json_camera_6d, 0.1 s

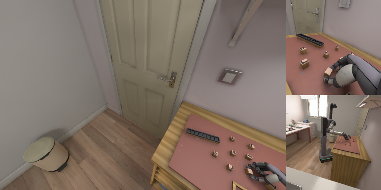R 487 346 449, -54 51 67, 33 -61 72, 13, tips 14 20 105, 13 55 105, 5 37 61, -8 34 54. Base. Head 0 40. Camera 1441, 0 -77 -64
{"arm": {"position": [0.487, 0.346, 0.449], "rotation": [-0.775, -0.611, -0.161, 0.328, -0.606, 0.725], "gripper": 0.013, "thumb": [0.014, 0.020, 0.105], "index": [0.013, 0.055, 0.105], "middle": [0.005, 0.037, 0.061], "ring": [-0.008, 0.034, 0.054]}, "base": [0.000, 0.000, 0.000], "head": [0.000, 0.699]}

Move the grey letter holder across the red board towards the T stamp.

{"arm": {"position": [0.487, 0.344, 0.448], "rotation": [-0.775, -0.611, -0.161, 0.328, -0.606, 0.724], "gripper": 0.025, "thumb": [0.014, 0.010, 0.105], "index": [0.013, 0.067, 0.105], "middle": [0.005, 0.037, 0.061], "ring": [-0.008, 0.034, 0.055]}, "base": [0.000, 0.000, 0.000], "head": [0.001, 0.700]}
